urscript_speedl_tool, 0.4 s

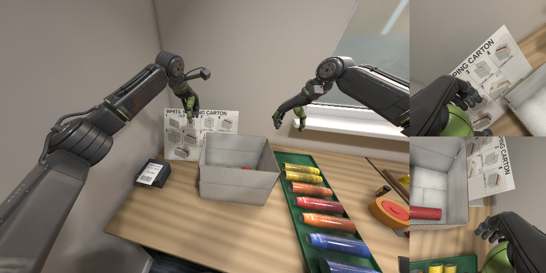R 335 306 454, 27 96 -13, -69 28 67, 66, tips 15 7 124, 21 87 126, 4 87 125, -13 88 121, -27 90 109. L -49 289 501, 5 98 -18, -27 -16 -95, 46, tips 15 -16 124, 21 -77 125, 4 -77 125, -13 -78 122, -27 -80 109. Base. Head -5 38. Camera 617, 0 62 79, 100 0 0

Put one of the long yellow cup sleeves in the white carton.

speedl(in_tool([-0.141, -0.062, 0.144, -0.22, 0.23, 0.86]), a=5) # right
rq_move(81) # right
set_thumb([0.000, 0.000, 0.000]) # right
set_index([0.000, 0.000, 0.000]) # right
set_middle([0.000, 0.000, 0.000]) # right
set_ring([0.000, 0.000, 0.000]) # right
set_little([0.000, 0.000, 0.000]) # right
speedl(in_tool([0.000, 0.000, 0.000, 0.00, 0.00, 0.00]), a=5) # left
rq_move(133) # left
set_thumb([0.000, 0.000, 0.000]) # left
set_index([0.000, 0.000, 0.000]) # left
set_middle([0.000, 0.000, 0.000]) # left
set_ring([0.000, 0.000, 0.000]) # left
set_little([0.000, 0.000, 0.000]) # left
set_base([0.000, 0.000, 0.000])
set_head([0.00, 0.00])
